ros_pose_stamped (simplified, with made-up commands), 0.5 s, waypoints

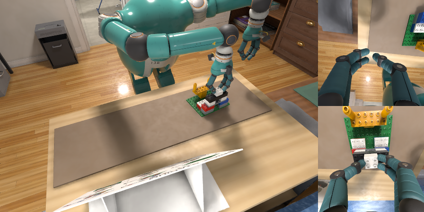R 520 81 906, 0 3 -100, -5 100 3, 25, tips 0 -21 145, 12 22 146, -12 22 146. L 415 312 941, 1 0 -100, 0 -100 0, 7, tips 0 12 145, 12 -11 147, -12 -12 147. Base. Camera 1004 -380 1436, -67 26 -70, 41 91 -5
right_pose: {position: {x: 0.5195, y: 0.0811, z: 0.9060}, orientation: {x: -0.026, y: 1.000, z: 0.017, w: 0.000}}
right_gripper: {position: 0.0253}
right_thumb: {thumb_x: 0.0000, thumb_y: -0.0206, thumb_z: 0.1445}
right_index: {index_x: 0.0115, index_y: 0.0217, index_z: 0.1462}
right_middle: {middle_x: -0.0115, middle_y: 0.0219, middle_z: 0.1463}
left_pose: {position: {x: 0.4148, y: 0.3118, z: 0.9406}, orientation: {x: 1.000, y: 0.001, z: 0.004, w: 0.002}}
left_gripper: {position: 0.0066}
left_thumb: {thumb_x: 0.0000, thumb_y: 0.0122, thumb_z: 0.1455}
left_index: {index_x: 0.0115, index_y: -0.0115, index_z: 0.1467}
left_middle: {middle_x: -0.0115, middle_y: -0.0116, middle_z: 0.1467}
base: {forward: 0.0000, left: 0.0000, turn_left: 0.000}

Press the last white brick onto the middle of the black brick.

right_pose: {position: {x: 0.5192, y: 0.0811, z: 0.9010}, orientation: {x: -0.026, y: 0.999, z: 0.024, w: 0.004}}
right_gripper: {position: 0.0102}
right_thumb: {thumb_x: 0.0000, thumb_y: 0.0051, thumb_z: 0.1327}
right_index: {index_x: 0.0115, index_y: 0.0004, index_z: 0.1387}
right_middle: {middle_x: -0.0115, middle_y: 0.0000, middle_z: 0.1382}
left_pose: {position: {x: 0.4147, y: 0.3117, z: 0.9406}, orientation: {x: 1.000, y: 0.001, z: 0.004, w: 0.003}}
left_gripper: {position: 0.0068}
left_index: {index_x: 0.0115, index_y: -0.0121, index_z: 0.1470}
left_middle: {middle_x: -0.0115, middle_y: -0.0121, middle_z: 0.1470}
base: {forward: -0.0001, left: -0.0001, turn_left: 0.000}
